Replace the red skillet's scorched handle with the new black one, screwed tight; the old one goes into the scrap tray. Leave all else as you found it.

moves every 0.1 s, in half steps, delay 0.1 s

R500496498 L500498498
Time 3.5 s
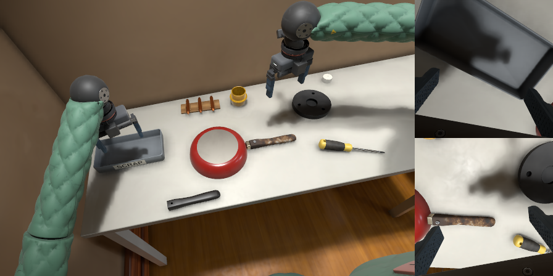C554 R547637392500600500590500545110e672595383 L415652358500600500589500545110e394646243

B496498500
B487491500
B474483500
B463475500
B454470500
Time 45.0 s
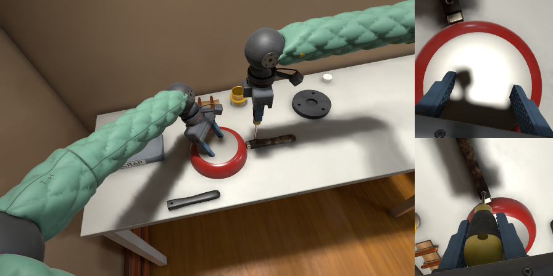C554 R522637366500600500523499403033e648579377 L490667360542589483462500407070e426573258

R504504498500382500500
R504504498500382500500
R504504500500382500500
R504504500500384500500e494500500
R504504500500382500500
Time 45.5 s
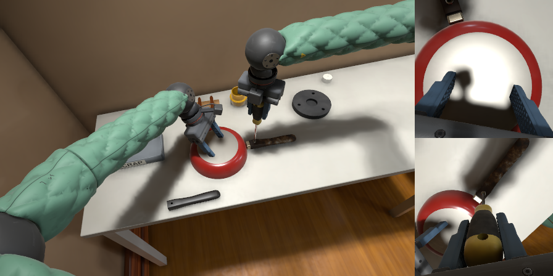C554 R522637366500600500595500470033e648578377 L490667360542589483462500407070e426573258

R502504498500380500500
R502504500500384500500
R502504500500382500500
R504504500500380502500e496500500
R504504498500382502500
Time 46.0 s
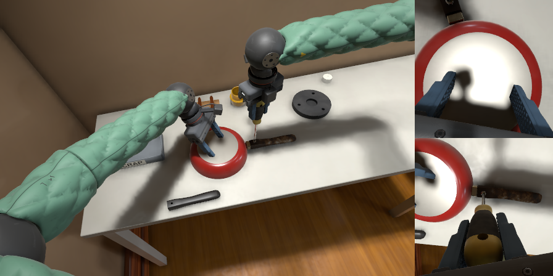C554 R522637367500600500574500568033e648577377 L490667360542589483462500407070e425574257

R502504498500390500500
R502504498500430500500
R502504498500470500500
hold
hold
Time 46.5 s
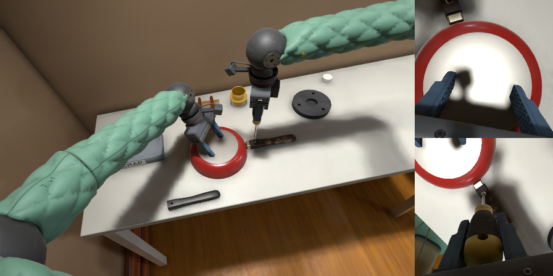C554 R522637366500600500521500598033e648577377 L490667360542589483462500407071e425575257

R502492500
R502482500500506500500
R502480498500544500500
R502488496500588500500
R502498498500610500500
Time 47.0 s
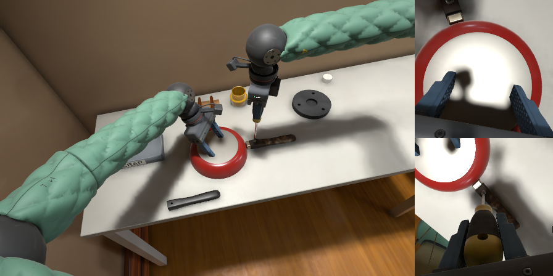C554 R523635366500600500550500587033e648576377 L490667360542589483462500407071e425575257

R502498498500614500500e494504500
R502498498500616500500
R502498498500618500500
R502498498500618500500
R502498498500616500500
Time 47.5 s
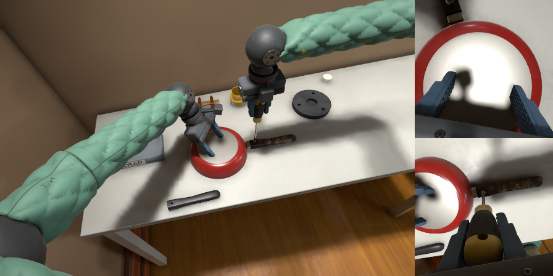C554 R522635366500600500600500502033e648576377 L490667360542589483462500407071e425575257

R500498498500616500500
R500500498500614500500e494504500
R502498498500616500500
R502498500500616500500
R502498500500616500500
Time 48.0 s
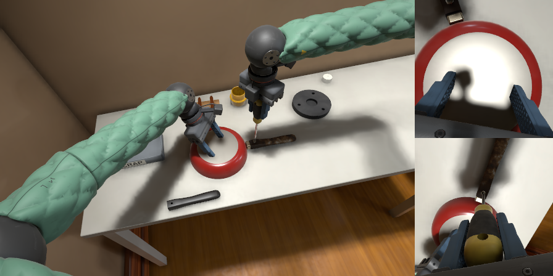C554 R522636366500600499552499415033e648576377 L490667360542589483462500407071e425575257

R502498500502616500500
R502498498502616500500
R500498498500614500500
R500498500500618500500e490506499
R502498500500616500500
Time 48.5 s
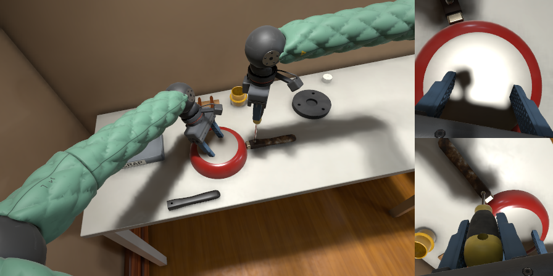C554 R522636366500600499453500412033e648578377 L490667360542589483462500407071e425574257

R502498500500616500500
R504504498500618500500e492512501
R502498500500616500500
R504496500500618500500
R502494500500618500500
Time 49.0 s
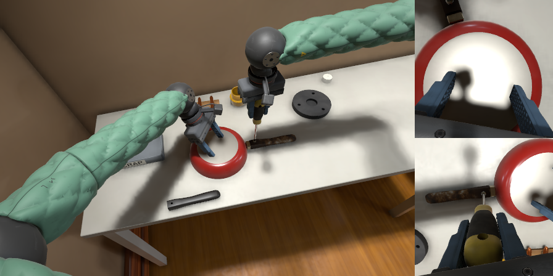C554 R522636367500600500400500496033e648578377 L490667360542589483462500407071e425575257

R504500500500610498500
R502506500500572500500
R502508500500520500500
R502506498500458500500e490504499
R502506498500412500500
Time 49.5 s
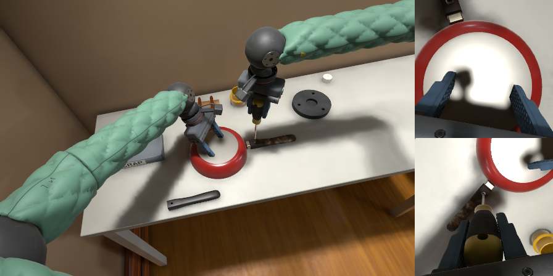C554 R522637367500600500406500535033e648579377 L490667360542589483462500407070e425574257

R502506498500388500500
R502504498500380500500
R502504498500384500500
R502504498500382500500
R502504498500382500500
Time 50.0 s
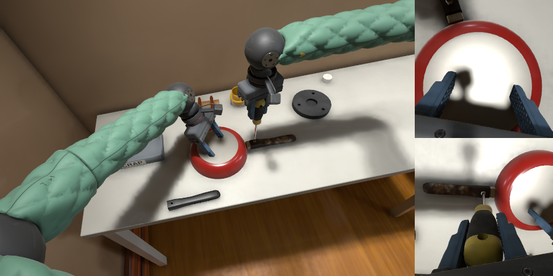C554 R522637367500600500421500439033e648578377 L490667360542589483462500407070e425574257

R504504498500382500500e494500500
R504504498500380500500
R504504498500382500500
R502504498500384500500
R504504498500382500500
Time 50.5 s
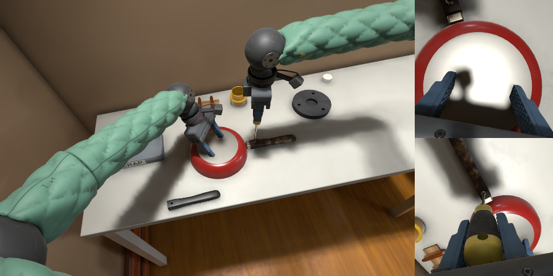C554 R522637366500600500512500401033e648577377 L490667360542589483462500407070e425575257

R504504498500382500500e496502500
R504504498500380500500
R504504498500384500500
R504504498500382500500
R504504500500382500500
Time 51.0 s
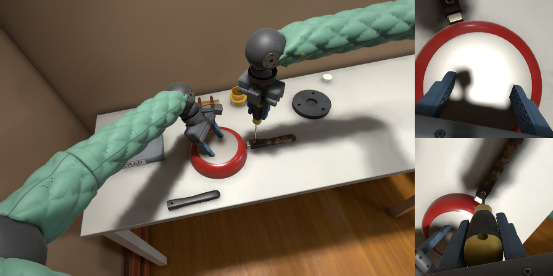C554 R522637366500600500592500460033e648577377 L490667360542589483462500407070e425575257

R504504500500382500500e494504500
R504504500500380500500
R502504500500382500500
R502504500500380500500
R502504500500382500500e494504500
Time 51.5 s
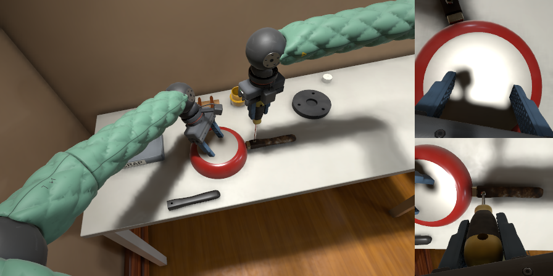C554 R522637366500600500580500560033e648576377 L490667360542589483462500407070e425575257

R502504500500384500500
R502502498500390500500
R502492498500428500500
R504482498500476500500
R504480498500540500500
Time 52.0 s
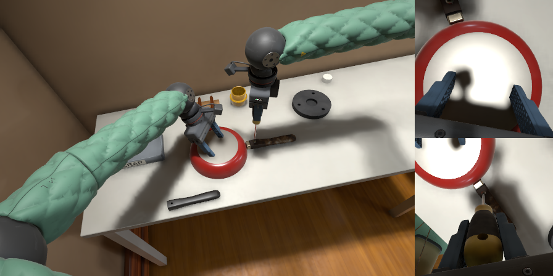C554 R522636367500600500522500598033e648575377 L490667360542589483462500407070e425575257

R504488498500588500500
R502496498500612500500e492506501
R502498498500614502500
R500498498500618502500
R502500498500616500500e490508501
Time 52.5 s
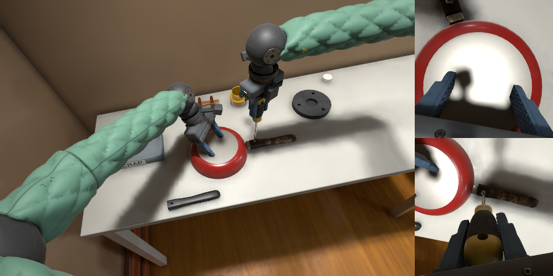C554 R523635366500600500591500542033e649575377 L490667360542589483462500407070e425574257

R502498498500616500500
R500498498500618500500
R502498498500616500500
R502498498500614500500e490504501
R502498498500616500500
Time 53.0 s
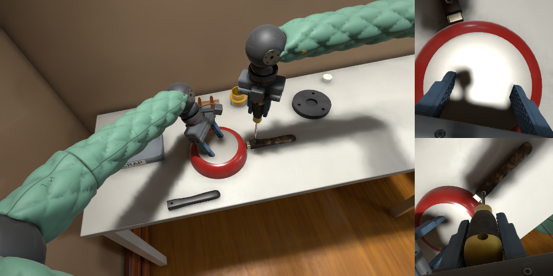C554 R522635366500600500583500444033e648575377 L490667360542589483462500407070e425575257

R500498498500618500500
R500498500500618500500
R500498500500616500500e490506501
R502498500500616500500
R502498498500616500500
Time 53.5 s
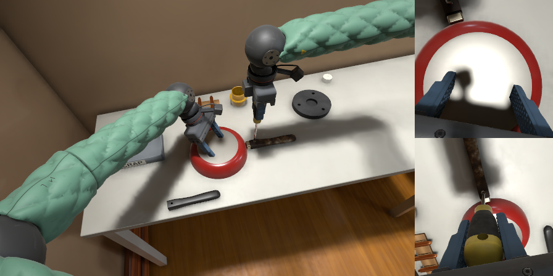C554 R522635366500600500492500400033e648575377 L490667360542589483462500407070e425575257

R502498500500616500500
R502498500500618500500e490504501
R502498500500616500500
R502498500500614500500
R504500500500616498500
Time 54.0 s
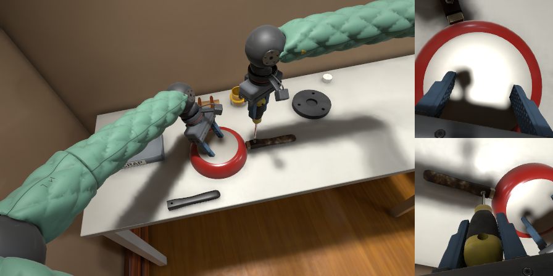C554 R522636367500600500411500455033e648575377 L490667360542589483462500407070e425575257

R504498500500618498500
R502498498500618500500e494502500
R502498498500608500500
R502498500500570500500
R502498500500528500500
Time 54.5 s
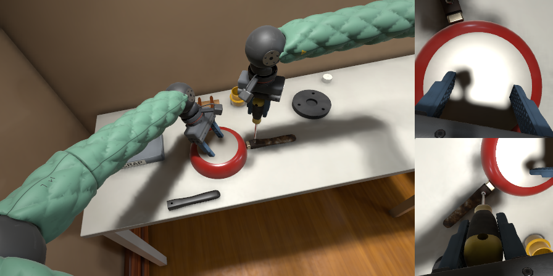C554 R522636367500600500410500544033e648575377 L490667360542589483462500407070e425575257

hold
hold
R504504498
R504508498500492500500
R504506498500454500500
R502506498500412500500
